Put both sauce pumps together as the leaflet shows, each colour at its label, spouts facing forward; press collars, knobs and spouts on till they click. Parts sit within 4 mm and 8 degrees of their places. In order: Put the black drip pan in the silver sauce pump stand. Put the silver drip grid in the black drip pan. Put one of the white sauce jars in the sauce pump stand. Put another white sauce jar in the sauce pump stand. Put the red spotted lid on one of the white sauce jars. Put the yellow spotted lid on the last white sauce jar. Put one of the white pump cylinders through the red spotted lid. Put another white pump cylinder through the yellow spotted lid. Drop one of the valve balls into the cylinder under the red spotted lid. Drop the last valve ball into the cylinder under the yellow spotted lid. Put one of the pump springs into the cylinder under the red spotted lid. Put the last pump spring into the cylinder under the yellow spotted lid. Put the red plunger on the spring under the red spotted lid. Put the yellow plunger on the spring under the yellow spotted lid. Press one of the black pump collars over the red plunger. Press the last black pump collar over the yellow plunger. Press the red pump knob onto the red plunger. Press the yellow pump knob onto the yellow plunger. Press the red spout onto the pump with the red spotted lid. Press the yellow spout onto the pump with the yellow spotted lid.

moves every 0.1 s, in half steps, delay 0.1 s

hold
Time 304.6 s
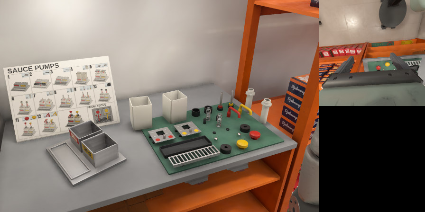C528 R627590420500600500407500463110e577501350

B504500500
B514500500
B520500500
hold
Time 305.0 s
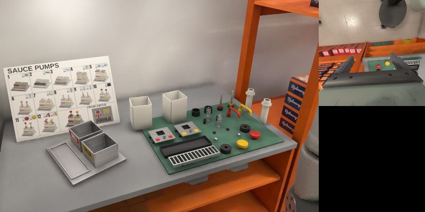C528 R626590423500600500407500463110e576501353

hold
hold
hold
hold
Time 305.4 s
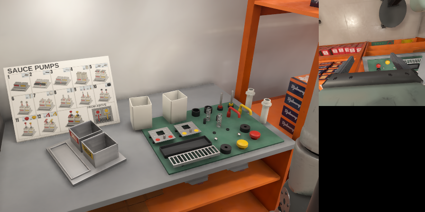C528 R625590425500600500407500463110e575501356

hold
hold
R491496504498496499460
R478492506496490499460
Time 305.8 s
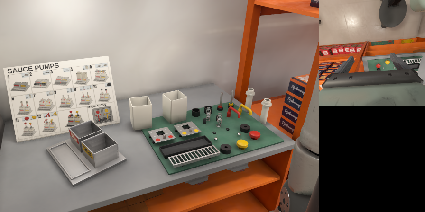C528 R625590425500600500407500462110e575501356

R460496512497480497463
R443504518495470497500
R432512521491466495500
R430518523491464494500
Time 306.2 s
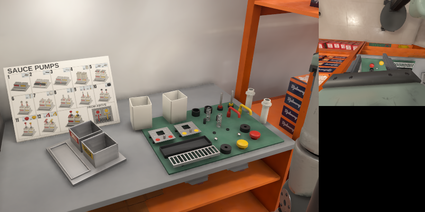C528 R614590428503600496416500446065e573501355

R430520523493464494500
R430522523493464494500
R430526523491464494500
R428526522494466492500
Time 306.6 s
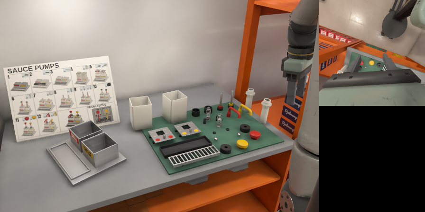C528 R599595433510599492434500425065e570502357

R429528525496466493500
R429530527496464493500
R427532526496464491500
R425532525496464491500
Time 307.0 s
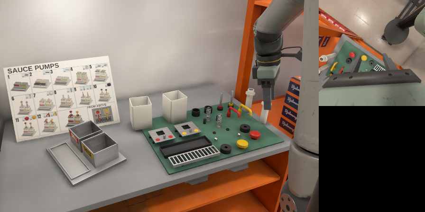C528 R582601439519598491457500410065e566503362

R425536525496464491500
R426540528498466491500
R424542529498466491500
R424544529498464491500
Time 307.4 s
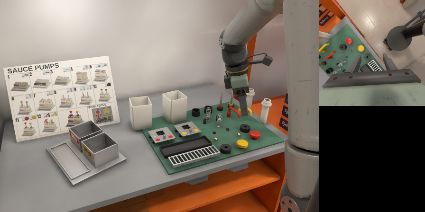C528 R566610445528596495483500401065e560506370

R422548529501464490500
R420552528501464490500
R418558530500466492500
R421562531502468492500
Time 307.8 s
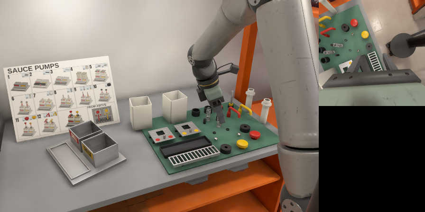C528 R548621451535593503511499401065e550511379

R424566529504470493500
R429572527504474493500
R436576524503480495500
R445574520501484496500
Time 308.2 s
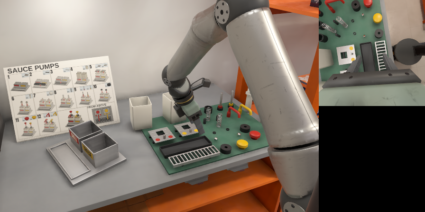C528 R531636458539591513532500405065e539521388

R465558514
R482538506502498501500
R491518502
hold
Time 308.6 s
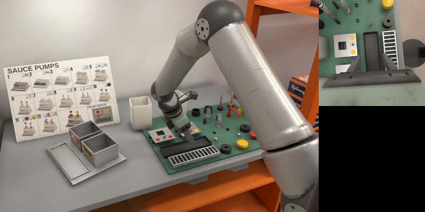C528 R524648460540591516537500407065e531530395

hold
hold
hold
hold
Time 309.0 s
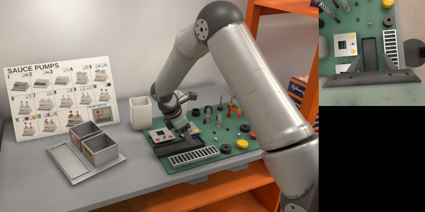C528 R524648460539591516537500407065e530530395

R490496499500500500497
R479494501
R471500501
R471506501
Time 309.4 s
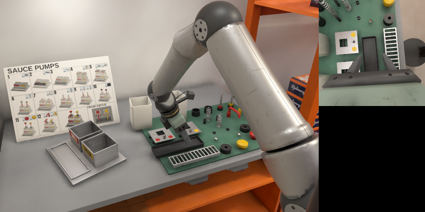C528 R521647460539591516537500407062e530530394

R482504499
hold
hold
hold
R498508499500498500500
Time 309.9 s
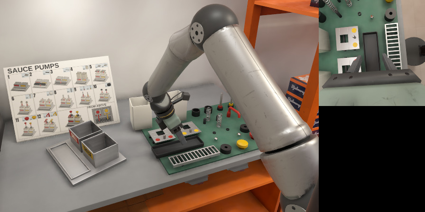C528 R518648460539591516537500407062e528532395

R496518501
R496528501
R500534500
R500530500
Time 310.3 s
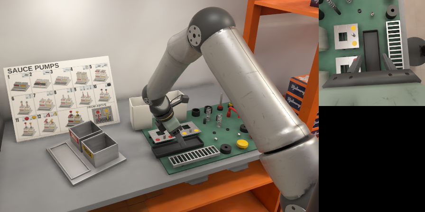C528 R517652460539591516538500407062e526534396

R500522500
R500510500
hold
R500500500500500500485
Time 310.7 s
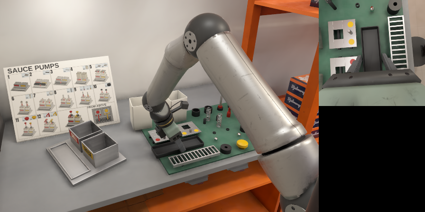C528 R517657460539591516538500407062e525537398

hold
hold
hold
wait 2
R500486500
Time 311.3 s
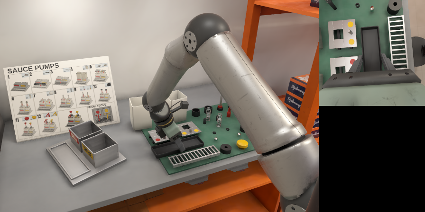C528 R517656460539591516538500407056e525537398

R496468499500498500500
R478446498500488500500
R454432494500476500500
R430432490500464500500
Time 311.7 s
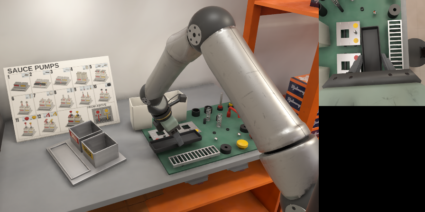C528 R513648460538591519544500410056e526533395

R414444489500454500500
R404456489500448500500
R400464486500446500500
R396470485500444500500
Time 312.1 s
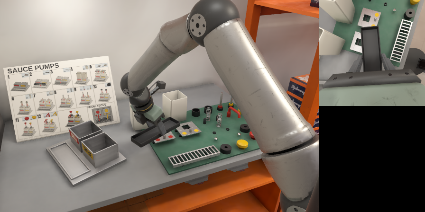C528 R494636457529591531573500432056e526527388

R394476484500444500500
R393480484500442500500
R393484484499442502500
R393490484499444502500
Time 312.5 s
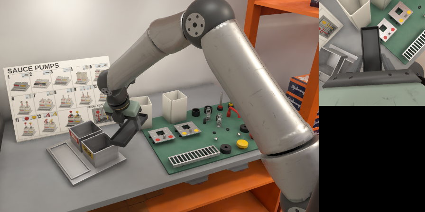C528 R470630453513591540595499470056e523527385

R391492481500442500500
R390496479500442500500
R391500481501442502500
R391508481501442502500
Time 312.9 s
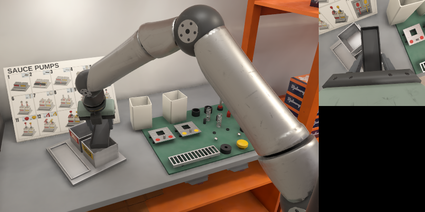C528 R445629449495591542599499515056e519531387

R394514480499444502500
R398528479499446502500
R410542482499452502500
R439556488499468502500
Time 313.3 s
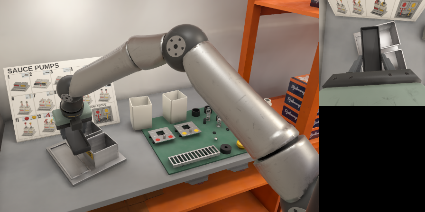C528 R422634444477591535584500554056e513541392

R471564492499484502500
R491556495
R498540499
R502518501500500500500
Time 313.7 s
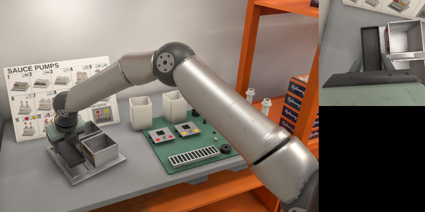C528 R416646443473591532577500564056e508551395

hold
R502500501
hold
R500502500
R501510502
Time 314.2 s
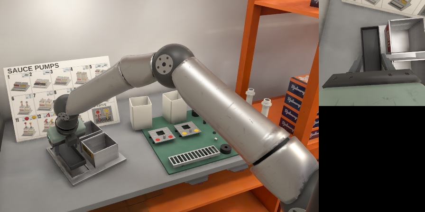C528 R416648443473591532577500564056e507552396

R501522502
R501528502502500501500
R500526500
R501522498
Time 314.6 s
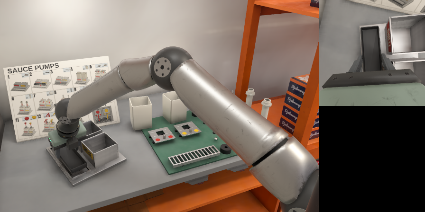C528 R416652444473590533577500564056e506554396

R500518500
R500510500
hold
hold
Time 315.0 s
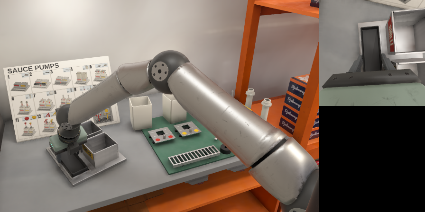C528 R416655443473590533577500564056e505556396

R500502500500500500510
hold
hold
hold
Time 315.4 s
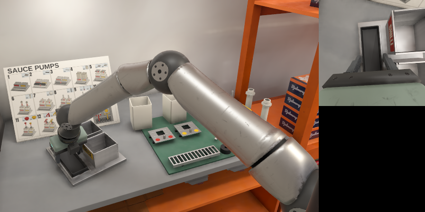C528 R416656443473590533577500564066e505556396

R500490500
R500476500
R500450500
R500422500500502500500
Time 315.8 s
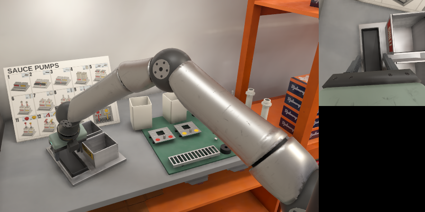C528 R416652443473590533577500564066e506555396

R510406501500506500497
R524400502500512500500
R545406502500524500500
R570424502501538498500
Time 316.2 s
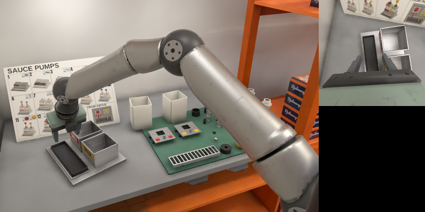C528 R420631444475590535582500558063e511544393

R590448503499548498500
R604470505498556499500
R614490506500560500500
R615504504500560500500
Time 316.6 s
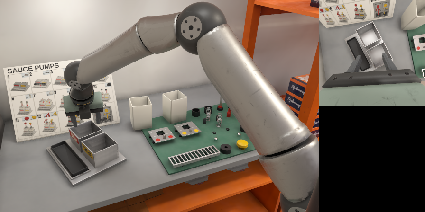C528 R441621444490590542597500523063e519529385

R613516503499558498500
R613524501499558498500
R612530501501558498500
R612532501500556500500
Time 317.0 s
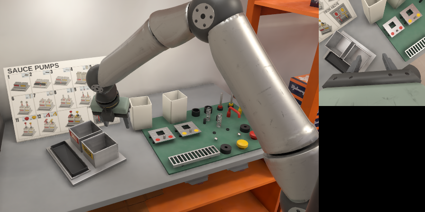C528 R466624445509590542598500478063e525522380

R610536500498554499500
R610536500499552498500
R606540499501550498500
R604540499500550500500
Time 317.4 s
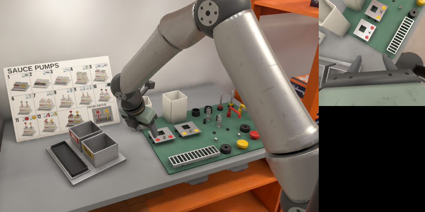C528 R491632445525591534580500441063e528520379

R604540499498548499500
R602540498498546499500
R600538498500542500500
R598534497500538500500
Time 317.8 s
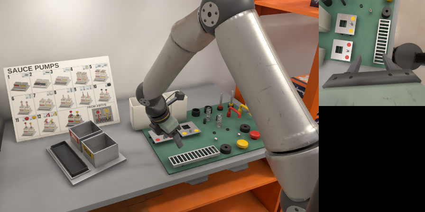C528 R514641445536591522554500416063e530521383

R582526497500528500500
R554516500500516500500e505502505
R531506500
hold
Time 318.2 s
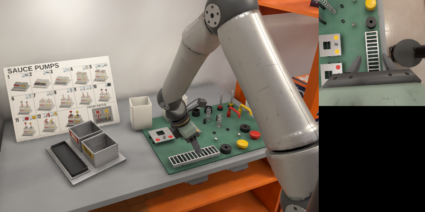C528 R530646444539591516537500407063e533522386

R504500501
R500500500
hold
R500504500
R500512500
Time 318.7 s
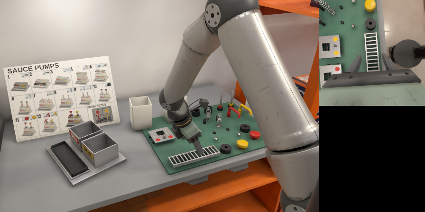C528 R531646444539591516538500407063e533521386

R500522500
R500532500
R500534500
R500526500
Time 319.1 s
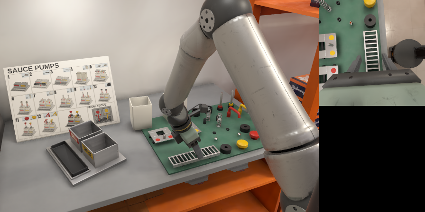C528 R531652444539591516538500407063e531524388

R500514500
R500506500
hold
hold
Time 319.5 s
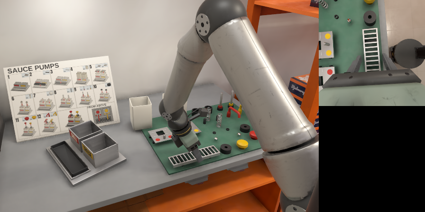C528 R531655444539591516538500407063e530526390

R500500500500500500474
hold
hold
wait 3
R500484500
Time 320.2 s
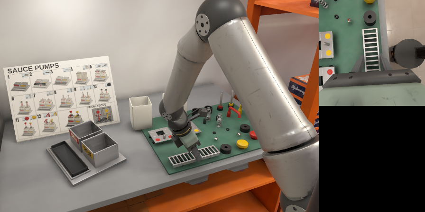C528 R531655444539591516538500407046e530526390

R496468499
R475448500500490500500
R452432502501476498500
R429434502501466498500
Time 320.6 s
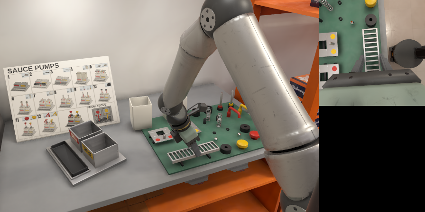C528 R528648444538591517541500409046e532523386

R412446503500458500500
R402458503500454500500
R396466501500452500500
R394472503500450500500
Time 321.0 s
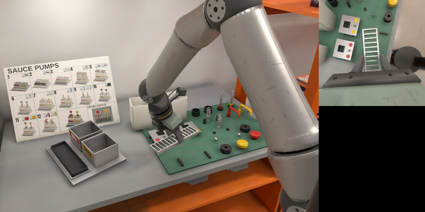C528 R510636445532590528567500425046e532518380

R394476503500450500500
R394480501499450502500
R392484500499448502500
R392486500500448500500
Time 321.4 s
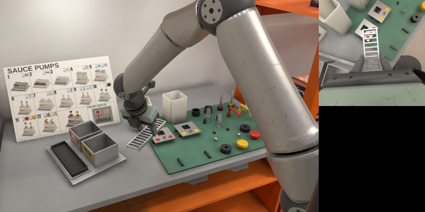C528 R486630445519591538590499456046e529519379

R390488500500448500500
R391492498499450502500
R391496498501450502500
R389500497501448502500
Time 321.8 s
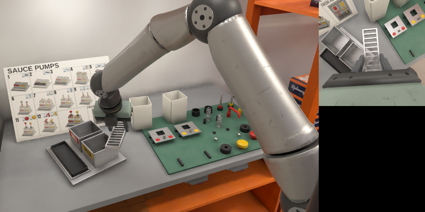C528 R461628445503591542600499495046e524524381

R389502497499448502500
R391508498500448500500
R393516496500448500500
R398528495499452502500
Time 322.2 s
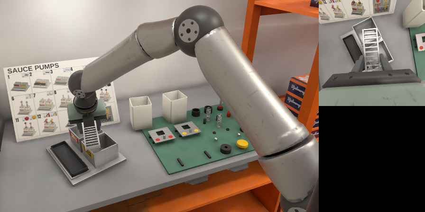C528 R437628444486591539594499535046e518533388

R412540497499458502500
R440554499501472502500
R471562499501486502500
R490554499
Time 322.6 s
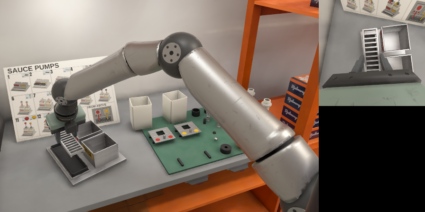C528 R418637443474591533579500562046e510547394

R498538499
R502518501
R502506501
hold
